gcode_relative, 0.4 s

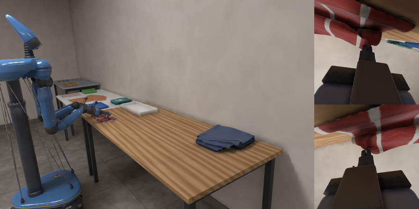R 569 -119 69, 94 -7 -34, 8 100 0, 1. L 546 90 70, 93 7 -37, -11 99 -10, 2. Base. Camera -123 -2041 628, 53 81 -24, 83 -56 -5

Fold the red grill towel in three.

T1 G91 G1 X-16.5 Y-1.9 Z-17.9 A-0.2 B-4.7 C0.4 S0.8
T2 G91 G1 X-16.2 Y-1.1 Z-17.6 A0.8 B-4.4 C-0.4 S0.0
